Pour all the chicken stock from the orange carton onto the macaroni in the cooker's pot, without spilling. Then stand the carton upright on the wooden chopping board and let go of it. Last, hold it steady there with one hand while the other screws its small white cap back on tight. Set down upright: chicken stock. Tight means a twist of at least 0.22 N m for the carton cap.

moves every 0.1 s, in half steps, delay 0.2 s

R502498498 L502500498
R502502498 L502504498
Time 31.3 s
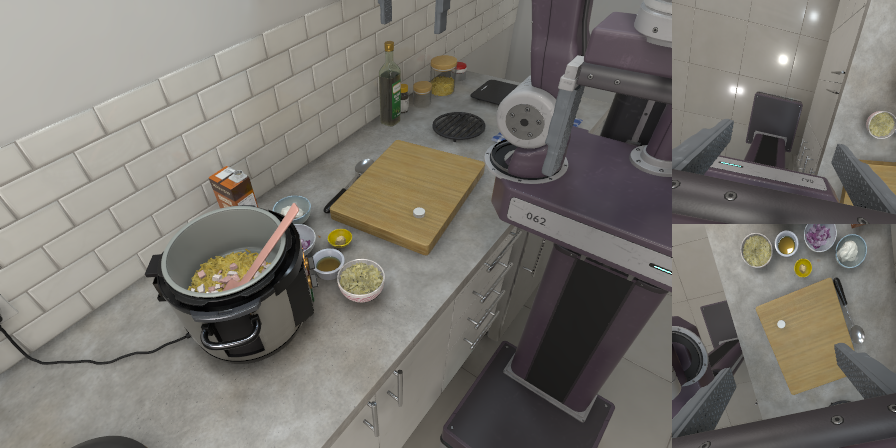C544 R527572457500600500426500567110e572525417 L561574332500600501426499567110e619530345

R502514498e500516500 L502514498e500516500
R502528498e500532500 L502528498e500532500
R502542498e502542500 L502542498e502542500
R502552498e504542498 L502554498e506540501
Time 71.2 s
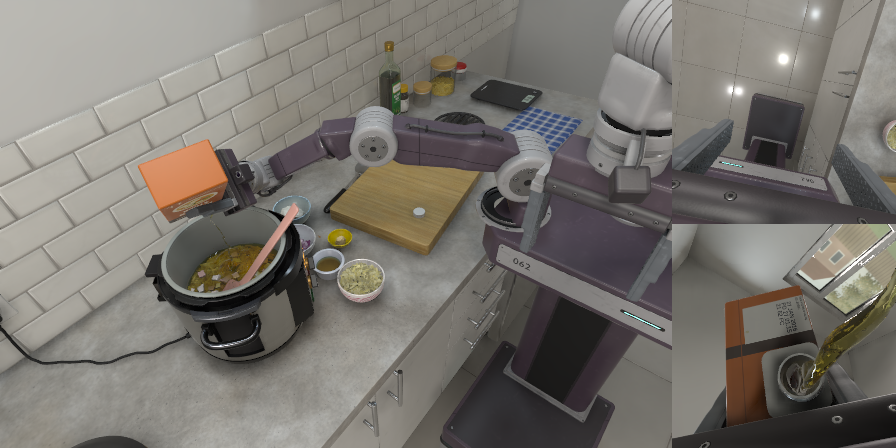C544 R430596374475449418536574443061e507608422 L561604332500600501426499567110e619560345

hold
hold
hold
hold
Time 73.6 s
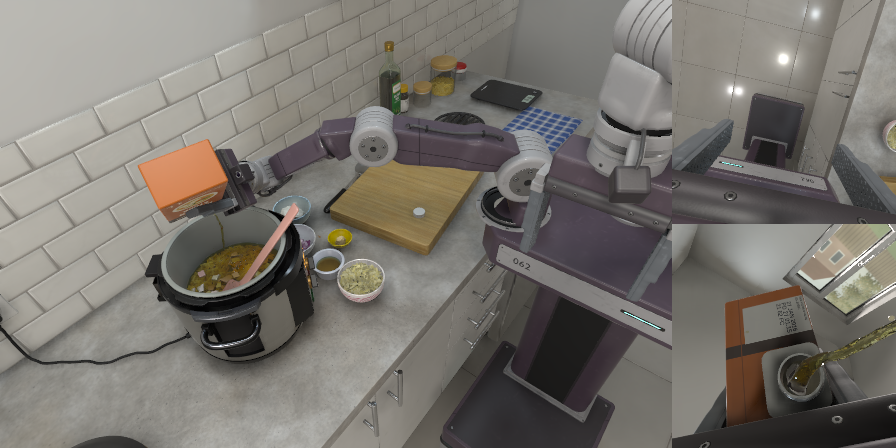C544 R430596374475449418536574443061e507608422 L561604332500600501426499567110e619560345

hold
hold
hold
hold
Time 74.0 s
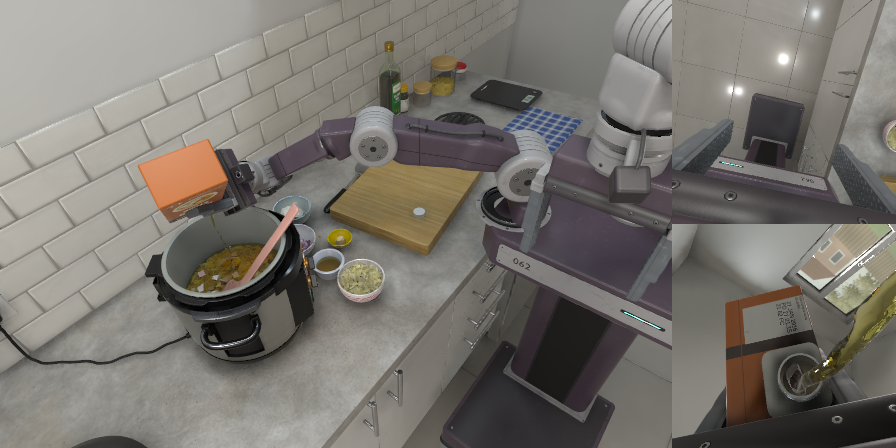C544 R430596374475449418536574443061e507608422 L561604332500600501426499567110e619560345

hold
hold
hold
hold
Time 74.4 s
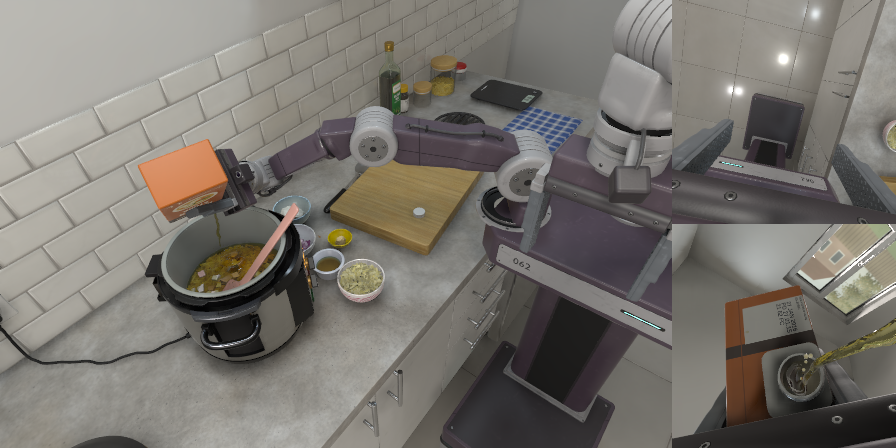C544 R430596374475449418536574443061e507608422 L561604332500600501426499567110e619560345

hold
hold
hold
hold
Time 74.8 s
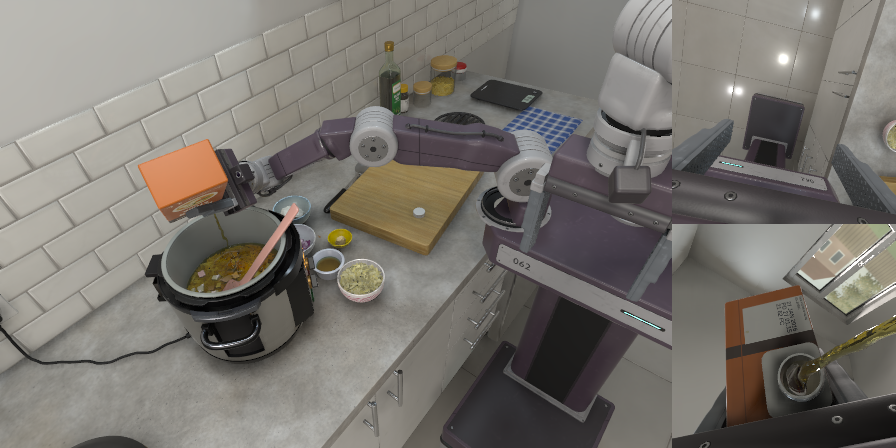C544 R430596374475449418536574443061e507608422 L561604332500600501426499567110e619560345

hold
hold
hold
hold
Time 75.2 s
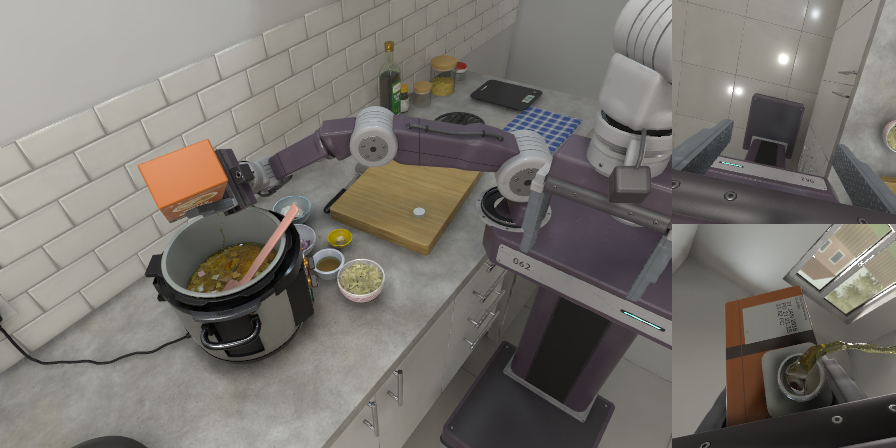C544 R430596374475448418536574443061e507608422 L561604332500600501426499567110e619560345

hold
hold
hold
hold
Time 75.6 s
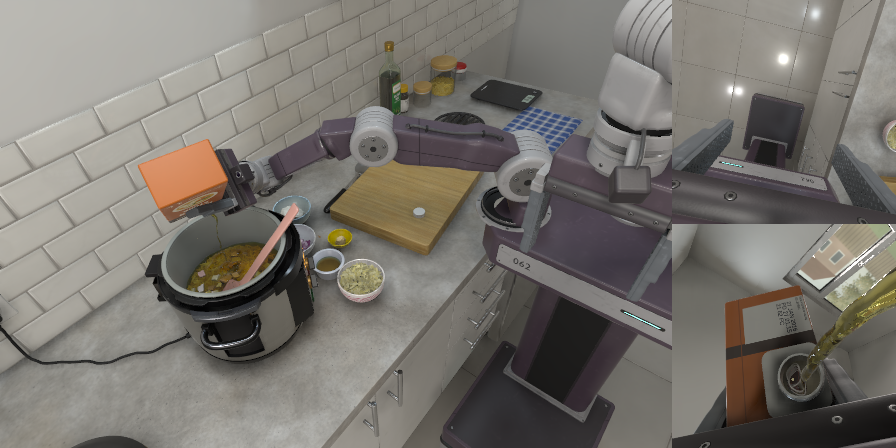C544 R430596374475448418536574443061e507608422 L561604332500600501426499567110e619560345

hold
hold
hold
hold
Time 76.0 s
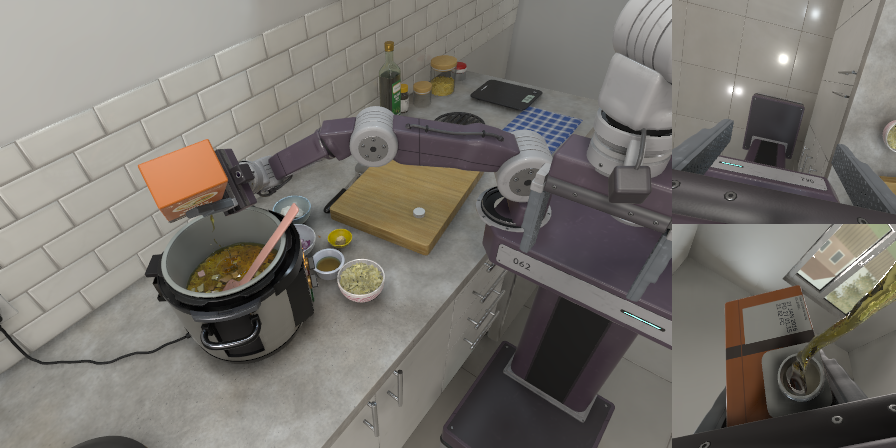C544 R430596374475448418535574443061e507608422 L561604332500600501426499567110e619560345

hold
hold
hold
hold
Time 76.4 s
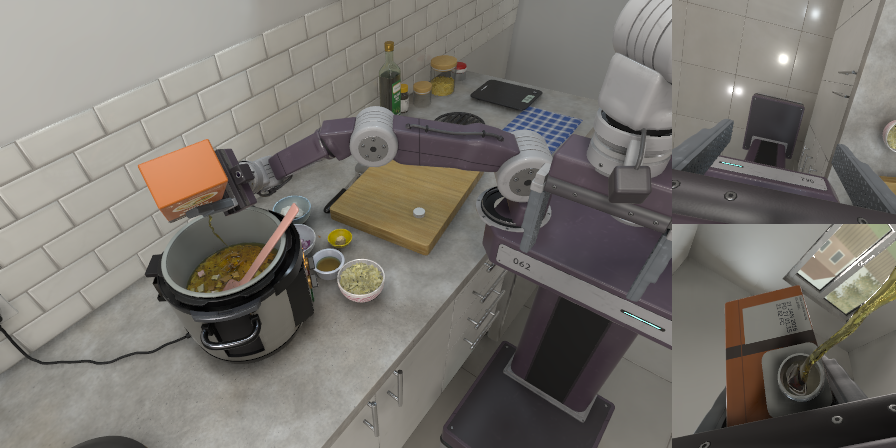C544 R430596374475448418535574443061e507608422 L561604332500600501426499567110e619560345

hold
hold
hold
hold
